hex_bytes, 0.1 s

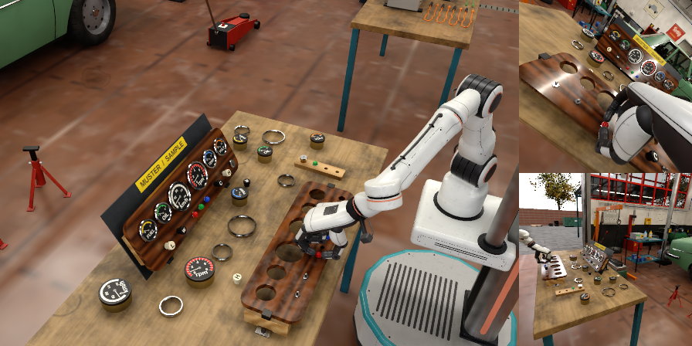R 197 1057 957, 0 100 1, -95 0 32, 5, tips 24 47 156, 26 82 157, 9 64 89, -14 61 79, -32 59 72. Base. Camera 1114, 2 62 78, 100 -3 0

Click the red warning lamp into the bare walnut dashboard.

7F4807784800800800F047FF7EC8077FE81B801800800800800800800800800800800800800
